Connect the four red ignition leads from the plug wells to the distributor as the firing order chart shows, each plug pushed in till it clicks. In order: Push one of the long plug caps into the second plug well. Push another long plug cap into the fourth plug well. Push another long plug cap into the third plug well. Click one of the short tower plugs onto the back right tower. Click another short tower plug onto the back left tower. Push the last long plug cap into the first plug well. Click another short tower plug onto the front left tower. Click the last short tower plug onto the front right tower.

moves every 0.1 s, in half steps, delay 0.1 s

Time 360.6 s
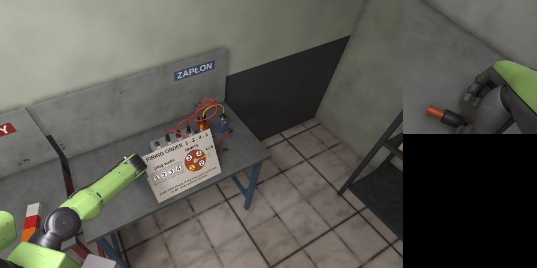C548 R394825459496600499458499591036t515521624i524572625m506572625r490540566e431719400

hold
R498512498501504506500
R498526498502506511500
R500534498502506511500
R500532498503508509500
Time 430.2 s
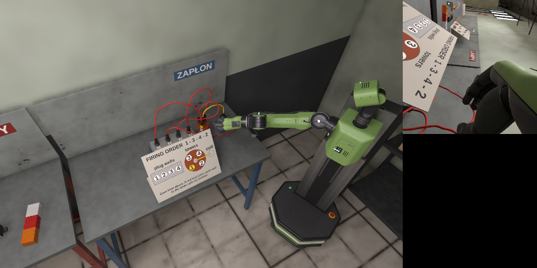C548 R526751493443545569418477447028t515525624i524568625m507569625r490540566e591781525

hold
hold
hold
hold
E508500
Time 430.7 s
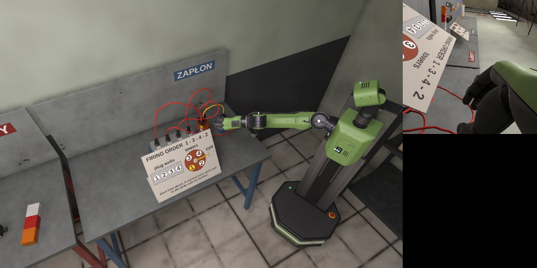C548 R525751493443545569418477447028t515525624i524568625m507569625r490540566e591781525

E529500
E561500
E594500
E620500
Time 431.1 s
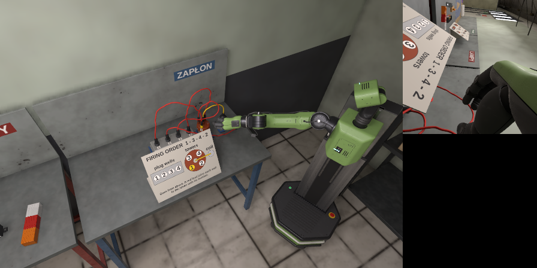C548 R525751493443545569418477447028t515525624i524568625m507569625r490540566e591781525

E634500
E635500
E622500
E596500
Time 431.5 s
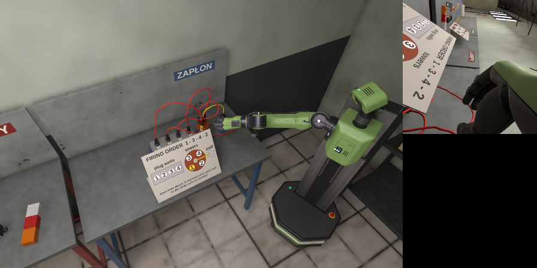C548 R525751493443545569418477447028t515525624i524568625m507569625r490540566e591781525

E560500
hold
hold
hold
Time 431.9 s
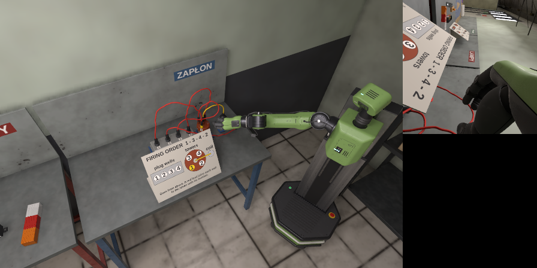C548 R525751493443545569418477447028t515525624i524568625m507569625r490540566e591781525

hold
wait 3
B504500504
B513500514
B524501526
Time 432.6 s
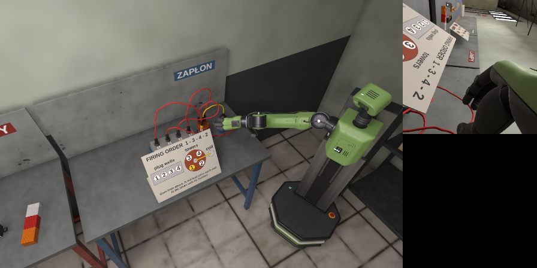C548 R525751492442545568419477447028t515525624i524568625m507569625r490540566e591781524

R495502490 B534501537
B543502546
R499500494500500500500 B551502555
B558503562
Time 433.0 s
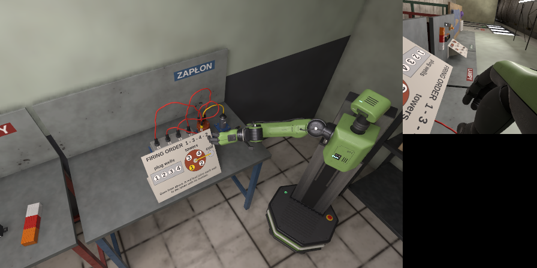C548 R514751455434545560427477436028t515525624i524568625m507569625r490540566e573781489

B562504567
B565504571
R503500497 B566504571
B565504570
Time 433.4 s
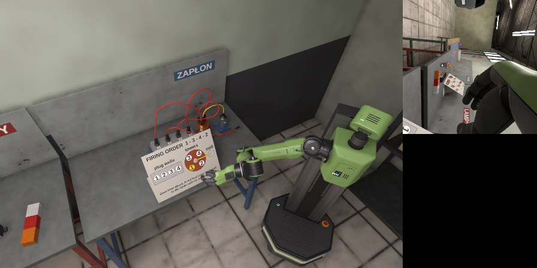C548 R507751392423545545441477422028t515525624i524568625m507569625r490540566e557781437

B562504568
B557504563
B551503556
B544502546
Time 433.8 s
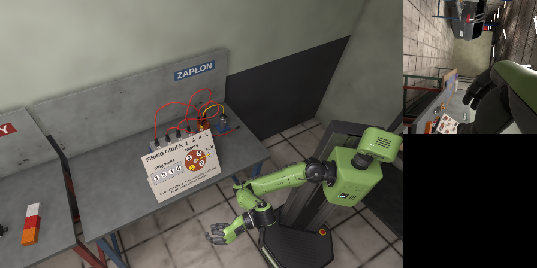C548 R512751337416545530457477413028t515525624i524568625m507569625r490540566e553781398

B535502536
B525501527
B514501514
R499496509
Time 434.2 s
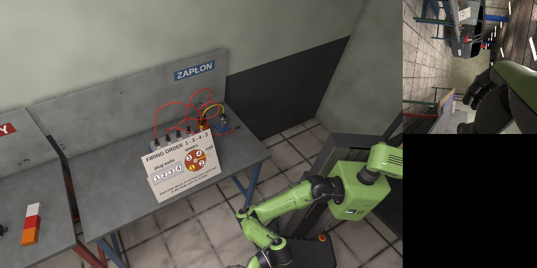C548 R521751301413545520468477408028t515525624i524568625m507569625r490540566e554781366

R499496509 B500501498
B500501492
B501501487
B502501481
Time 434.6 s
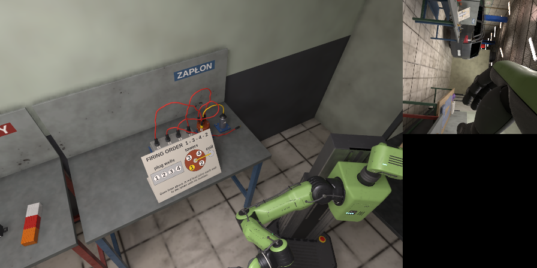C548 R519751303413545520467477409028t515525624i524568625m507569625r490540566e553781368

B502501475
R499500503 B502501469
B503501465
R499500503 B504501460
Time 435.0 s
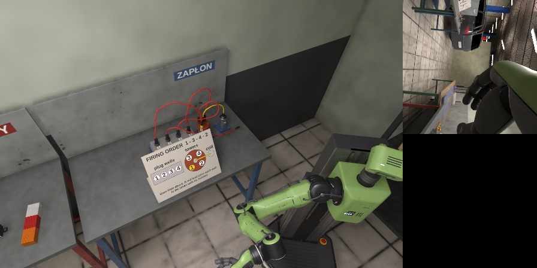C548 R511751316415545528459477412028t515525624i524568625m507569625r490540566e550781379

R500500500 B504501455
R500500500500500500500 B504501450
B505501446
R501498502 B505501441
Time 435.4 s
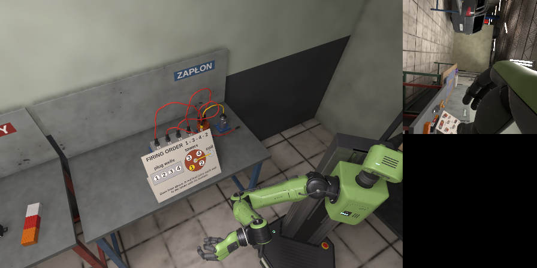C548 R500751338420545540447477419028t515525624i524568625m507569625r490540566e548780396

B506501437
B506500434
B506500430
B507500426
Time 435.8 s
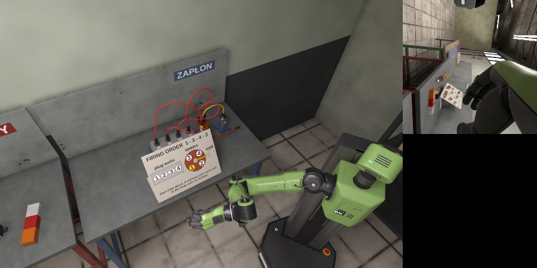C548 R491751370429545554432477430028t515525624i524568625m507569625r490540566e548780419

R500500503 B507500424
B507500420
R502500501500500500500 B508500418
R502498501 B508500416
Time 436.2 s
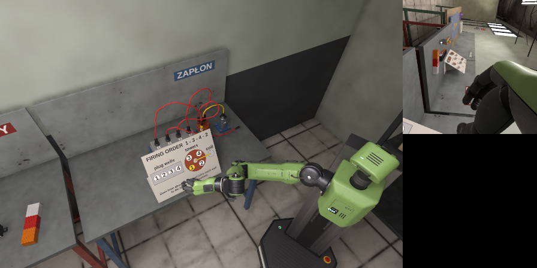C548 R488751405441545567420477445028t515525624i524568625m507569625r490540566e553780438

B508500414
B508500413
B508500412
B508500411
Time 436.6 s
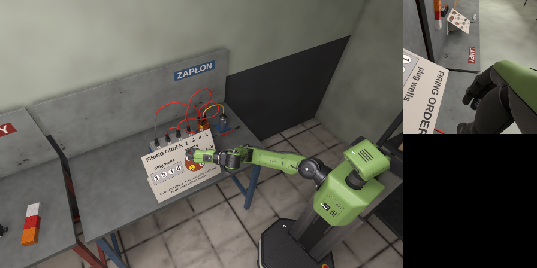C548 R495751454462545581407477470028t515525624i524568625m507569625r490540566e569780471

B508500411
B508500411
B508501412
B509501413
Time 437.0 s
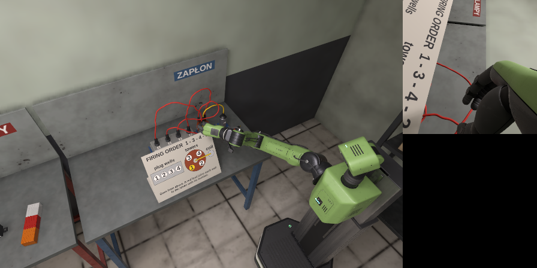C548 R514751496485545588403477495028t515525624i524568625m507569625r490540566e590780493

B509501413
B508501413
B507501415
B507501419
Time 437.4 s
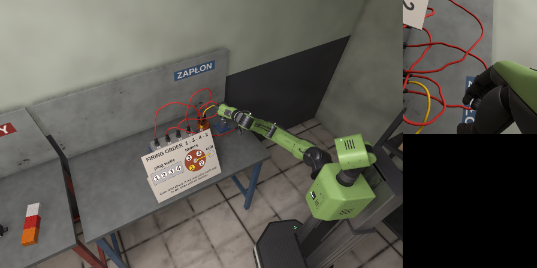C548 R537751526505545589404477516028t515525624i524568625m507569625r490540566e608780505

B508501421
B508501423
B507501426
B506501430
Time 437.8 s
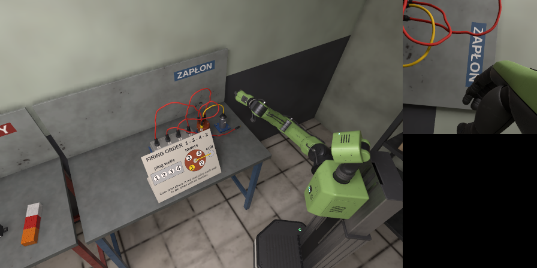C548 R569751551525545586410477538028t515525624i524568625m507569625r490540566e632780515

B506501434
B506501438
B506501442
R499500498 B506501447
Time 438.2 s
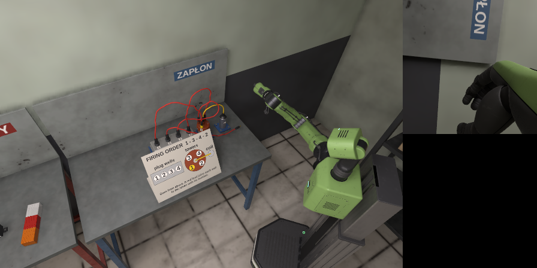C548 R603751568543545579421477556028t515525624i524568625m507569625r490540566e659780519

B505501451
B504501455
B504502462
B504502468
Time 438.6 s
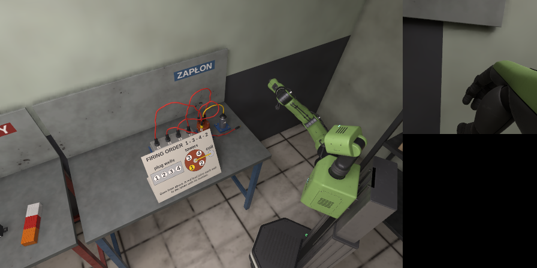C548 R625751574552545572429477566028t515525624i524568625m507569625r490540566e672780518

R497500500 B504502472
B503502478
R498500499 B503502484
B502502490
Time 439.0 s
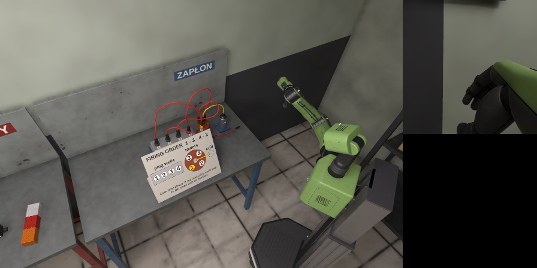C548 R641751577559545567435477572028t515525624i524568625m507569625r490540566e683780517

B502502495
R498500499500500500500
hold
hold
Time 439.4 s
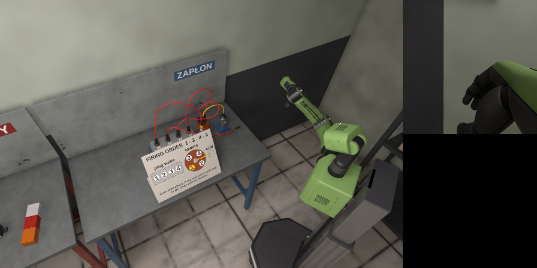C548 R643751577560545567436477573028t515525624i524568625m507569625r490540566e684781517

R500498500
hold
hold
R496502499499500502500 B500500500
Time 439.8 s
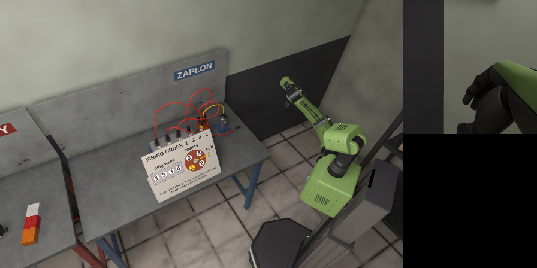C548 R643751577559545567436477573028t515525624i524568625m507569625r490540566e683781517

R481514495495498506500
R462528490490494513500
R442542487486492517500
R427552486481490521500
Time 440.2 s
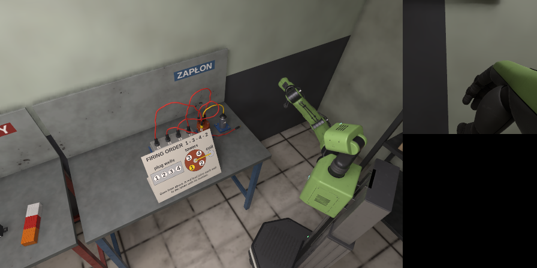C548 R637756576554552566435476572028t515525624i524568625m507569625r490540566e676786516

R423556485480490522500
R421554483478490521500
R422554482479492519500
R423558485478494518500
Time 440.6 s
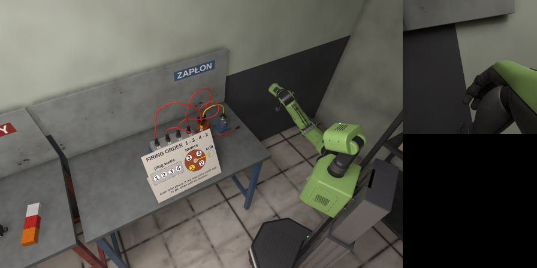C548 R619768572540570560434477571028t515525624i524568625m507569625r490540566e661794513

R422560486478494518500
R423560488478496518500
R426562487478498515500
R426564487478498515500
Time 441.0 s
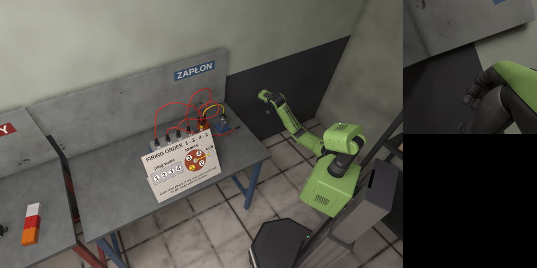C548 R604781569529582549434480572028t515525624i524568625m507569625r490540566e652798509

R427566488479500514500
R430568488479500514500
R432572489479502514500
R433574491479504514500
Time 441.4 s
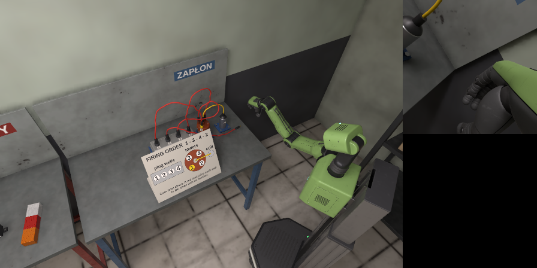C548 R588796566519592534436485575028t515525624i524568625m507569625r490540566e641802503

R435574492479506514500
R437576493480508512500
R444574494481508511500
R457568494485508509500
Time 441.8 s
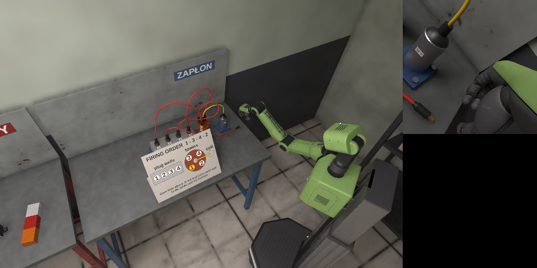C548 R572815564511598516441493580028t515525624i524568625m507569625r490540566e632804497

R468556495489506507500
R478542495491504505500
R490522497
R497506498
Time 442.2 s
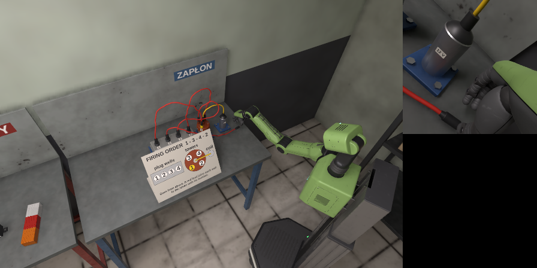C548 R566826563507599507445498583028t515525624i524568625m507569625r490540566e629805495

hold
hold
R500510497
R499522494499500502500
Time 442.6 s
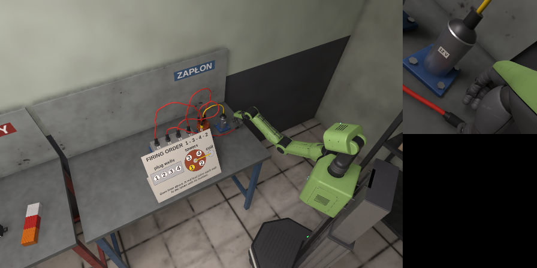C548 R566826563507599507445498583028t515525624i524568625m507569625r490540566e629805495

R499528494
R500526497
R500522500
R500514500
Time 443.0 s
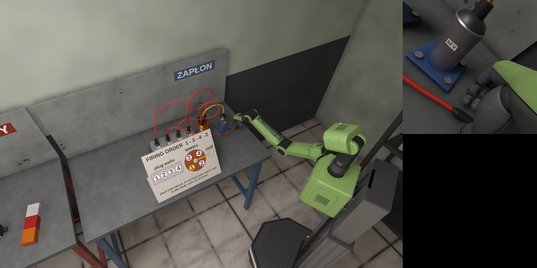C548 R566832562506600507445498583028t515525624i524568625m507569625r490540566e630807493

R500508500
hold
hold
hold
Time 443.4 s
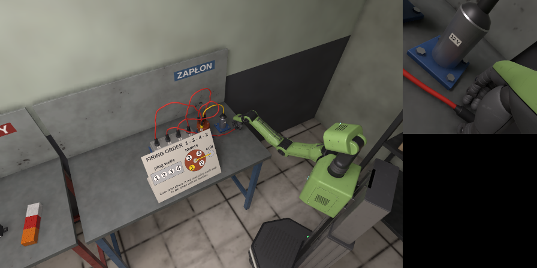C548 R566833562506600507445498583028t515525624i524568625m507569625r490540566e631807493

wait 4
Rt500504500i500496500m500496500
hold
Rm500496500
Rt500504500i500496500m500496500
Ri500496500m500496500
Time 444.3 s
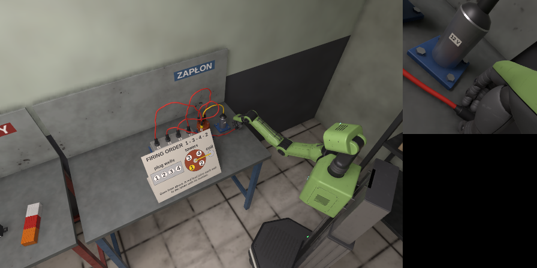C548 R566833562506600507445498583021t515529624i524565625m507565625r490540566e631807493

Rt500504500m500496500
Rt500504500i500496500m500496500
Rt500504500i500496500m500496500
Rt500499500i500496500m499500500
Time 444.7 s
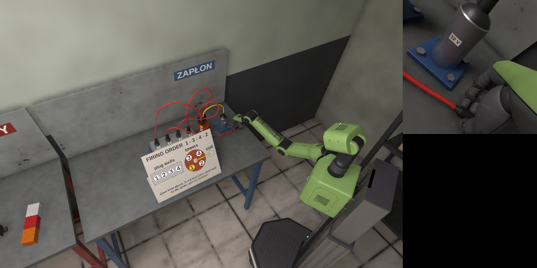C548 R566833562506600507445498583013t515532624i524560625m507560625r490540566e631807493

Rt500504499i499499500m500499499
Rt501511497i499497499m499496498r500500497
R500502500t502519493i498494497m500492496
R500498500t502518494i498492497r500500497
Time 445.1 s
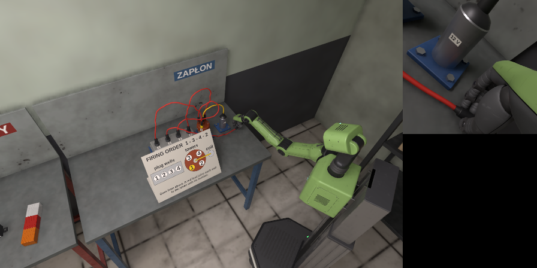C548 R566833562506600507445498583011t515534624i524560625m506560625r490540564e631807493

R500492500t502518494i498491497m500491497r500500497
R499484502r500500497
R499476502
R500472500m499491496r500500497
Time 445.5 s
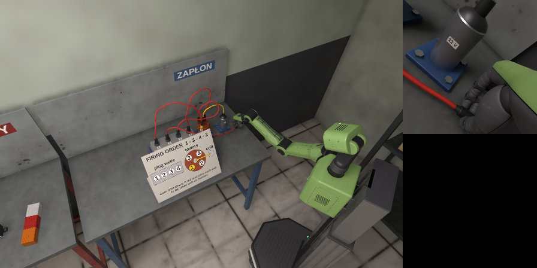C548 R566831562506600507445498583010t515534624i523559625m507559625r490540561e630807494

R500470500
R501472498
R501474498r500501498
R500482500500500500500
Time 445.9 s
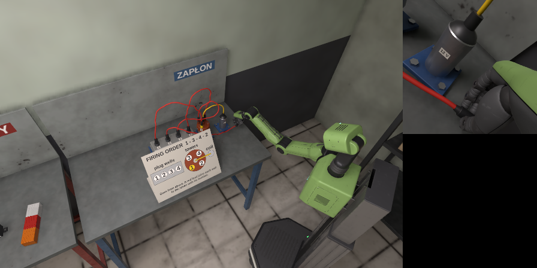C548 R566825562506600507445497583010t515534624i523559625m506559625r490541558e629805495

hold
Rr500501499
hold
hold
R498492496502504507500t501517494i499491497r500501499
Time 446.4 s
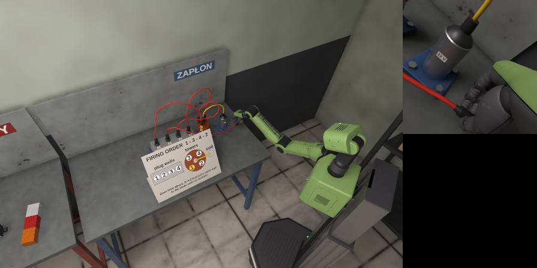C548 R566824562506600507445497583010t515534624i523559625m506559625r490542557e629804495

R495484493504506514500
R492478488509508520500
R490474484510510526500
R489474478508510529500
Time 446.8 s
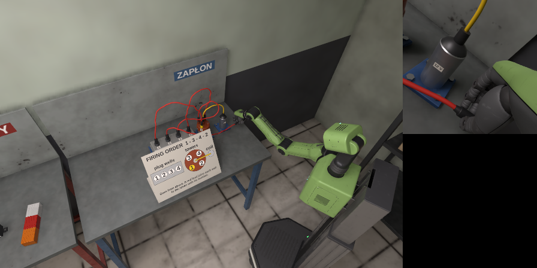C548 R564820560495599512450487586010t515534624i524559625m506559625r490543556e631807494

R489472476507510533500
R487474474505510535500
R487474474504508534500
R484474475501506534500
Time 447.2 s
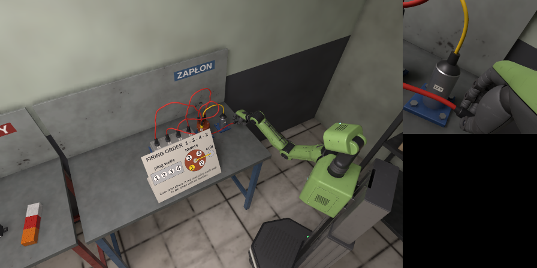C548 R561814556471594518462472588010t515534624i524559625m506559625r490543556e636813491

R483476476500506536500
R480476477498506534500
R480476477495504535500
R479476478495504535500
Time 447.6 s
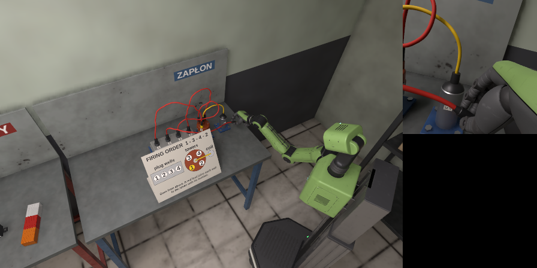C548 R556808551449584520475464590009t515534624i524559625m506559625r490543556e640817487

R476478481493504535500
R474480482491502534500
R472482480491502534500
R471482482488500534500
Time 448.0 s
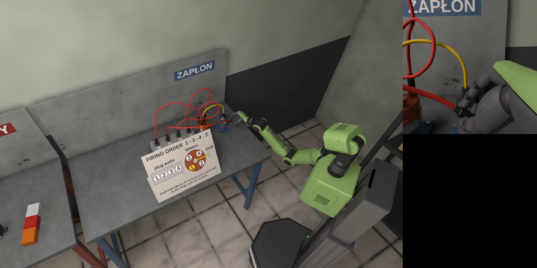C548 R550802546429569517487464592009t514534624i524559625m506559625r490543556e640820484

R470482484488500534500
R467486484487500533500
R465488483485500532500
R461488482484498533500
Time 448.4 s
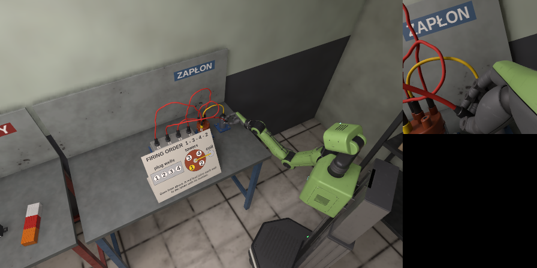C548 R542798542414550511495471595010t514534624i524559625m506559625r490543556e638822480

R458488482482498532500
R454492484482498529500
R449492487482496529500
R444494494479498529500
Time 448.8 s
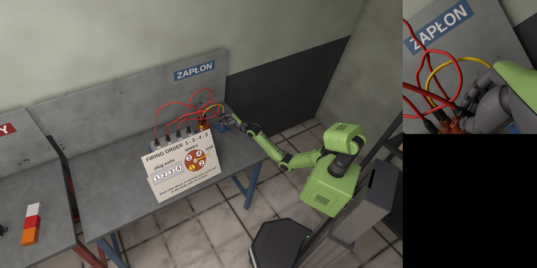C548 R532795538405529504499483599009t514534624i524559625m506559625r490543556e633822476

R440494501479498527500
R443496514484498520500
R452498526488500516500t503517494i499492497
R467502532
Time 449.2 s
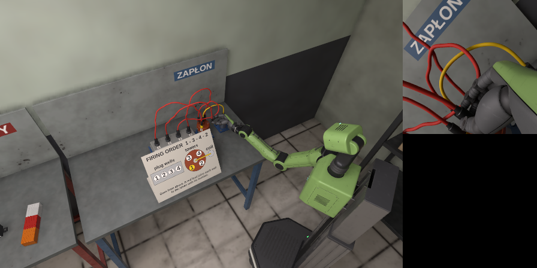C548 R519793540401512500500496600009t514534624i524559625m506559625r490543556e624817474

R479504529497502500500t502518494i498491497
R487502523
R492500514
R497500508
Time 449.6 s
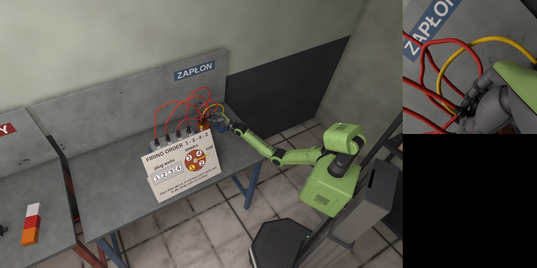C548 R515794545401510501500499600010t515534624i523559625m506559625r490543556e619812478

R499500504
hold
hold
hold
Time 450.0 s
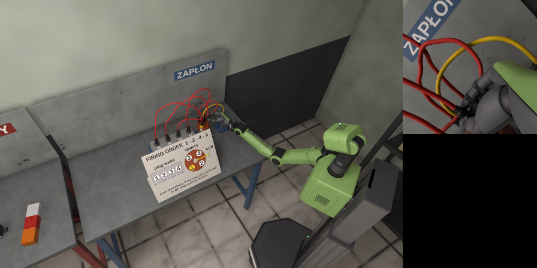C548 R514794546401510501501499600010t515534624i523559625m506559625r490543556e618811478

hold
hold
hold
hold
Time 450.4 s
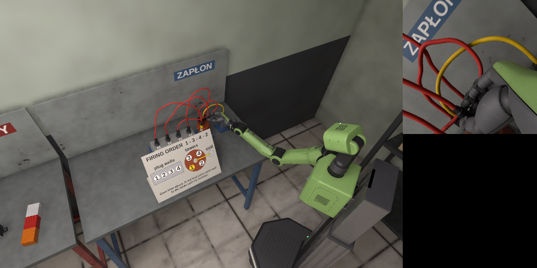C548 R514794546401510501501499600010t515534624i523559625m506559625r490543556e618811478

hold
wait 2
R500504500
R500506500498500499500
R500508500497500498500
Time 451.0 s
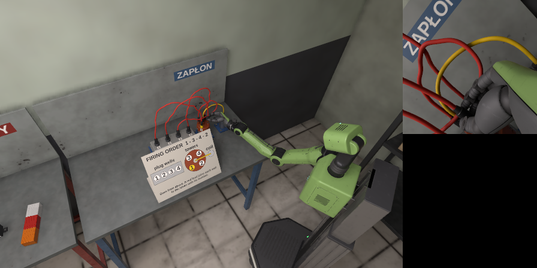C548 R514794546401510501501499600010t515534624i523559625m506559625r490543556e618811478

R498508499497500498500
R498508499
R500508500
R500508500
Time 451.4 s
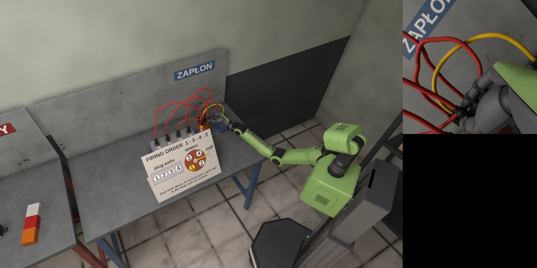C548 R514796546401512501501500600010t515534624i523559625m506559625r490543556e618811478

R500510500
R500510500
R500512500
R499512502
